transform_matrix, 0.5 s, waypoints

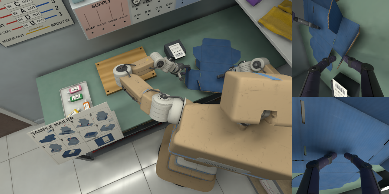R 487 -34 22, 20 30 -93, -42 89 19, 18, tips 0 -17 145, 0 18 147. L 428 210 89, 39 -50 -77, -47 61 -64, 17, tips 0 15 145, 0 -18 147. Base. Camera -218 246 1173, 35 14 -93, 27 -96 -4
right matrix: -0.886 -0.419 0.199 0.487 -0.354 0.888 0.295 -0.034 -0.300 0.191 -0.935 0.022; gripper: 0.018; thumb: 0.000 -0.017 0.145; index: 0.000 0.018 0.147
left matrix: -0.790 -0.471 0.393 0.428 -0.614 0.608 -0.503 0.210 -0.002 -0.638 -0.770 0.089; gripper: 0.017; thumb: 0.000 0.015 0.145; index: 0.000 -0.018 0.147
base: 0.000 0.000 0.000

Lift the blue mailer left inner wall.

right matrix: -0.890 -0.417 0.186 0.484 -0.353 0.887 0.298 -0.034 -0.289 0.199 -0.936 0.012; gripper: 0.031; thumb: 0.000 -0.029 0.149
left matrix: -0.789 -0.471 0.395 0.422 -0.615 0.604 -0.507 0.257 0.000 -0.642 -0.766 0.062; gripper: 0.018; thumb: 0.000 0.017 0.146
